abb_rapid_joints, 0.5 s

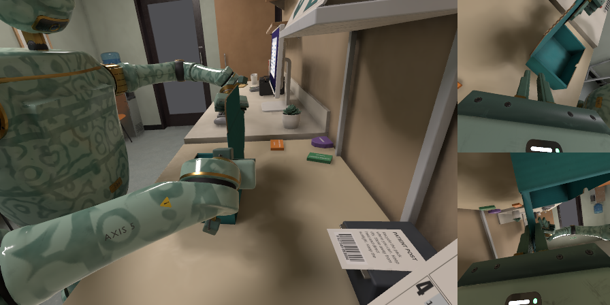R joints 72 48 -69 90 -60 62 -90, 529 -101 132, 2 94 -34, -100 2 -1, 7. L joints 98 60 -97 103 139 -54 -19, 514 171 130, 16 -74 -66, -89 -40 24, 15. Torso joints 306. Base. Camera 590 -533 364, -13 90 -42, 99 11 -9
T_ROB_R: MoveAbsJ [71.8,48.0,-69.3,90.2,-60.0,61.6,-90.4], vmax, fine, tool0;
T_ROB_R: g_MoveTo 7.4;
T_ROB_L: MoveAbsJ [98.2,60.3,-96.5,103.4,139.2,-54.3,-18.9], vmax, fine, tool0;
T_ROB_L: g_MoveTo 15.2;
Set_torso [305.8];
Set_base [0.0,0.0,0.0];

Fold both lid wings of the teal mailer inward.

T_ROB_R: MoveAbsJ [72.3,48.3,-69.2,90.8,-60.1,61.4,-89.6], vmax, fine, tool0;
T_ROB_R: g_MoveTo 4.6;
T_ROB_L: MoveAbsJ [74.1,49.6,-68.6,78.9,163.3,-77.3,-59.4], vmax, fine, tool0;
T_ROB_L: g_MoveTo 10.2;
Set_torso [301.7];
